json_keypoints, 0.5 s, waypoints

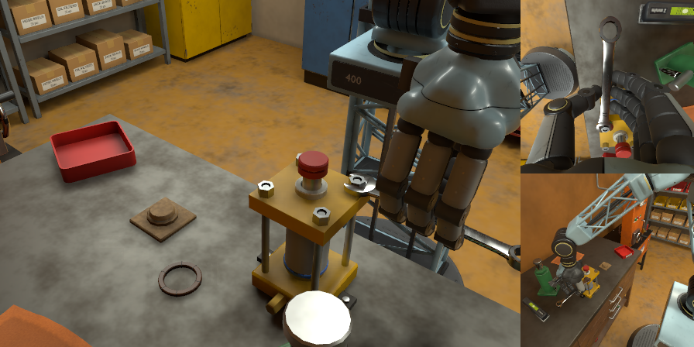R 590 252 1071, 6 0 -100, 99 -8 6, 12, tips 0 -20 176, 30 15 178, 0 15 178, -30 15 177. Base. Camera 1010 342 1398, -65 -49 -58, -61 79 0
{"arm": {"points": [582.2, 251.4, 1190.4, 574.1, 252.8, 1069.6, 605.7, 250.4, 1071.6], "thumb": [0.0, -20.5, 175.5], "index": [30.3, 14.6, 178.3], "middle": [0.0, 14.6, 178.2], "ring": [-30.3, 14.9, 177.3]}, "base": [0.0, 0.0, 0.000]}

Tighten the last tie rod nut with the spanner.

{"arm": {"points": [576.1, 277.9, 1193.8, 573.8, 278.8, 1073.4, 593.8, 277.4, 1074.7], "thumb": [0.0, 3.8, 164.6], "index": [30.3, 2.6, 173.3], "middle": [0.0, 3.6, 173.9], "ring": [-30.3, 3.5, 172.3]}, "base": [0.1, 0.0, 0.000]}
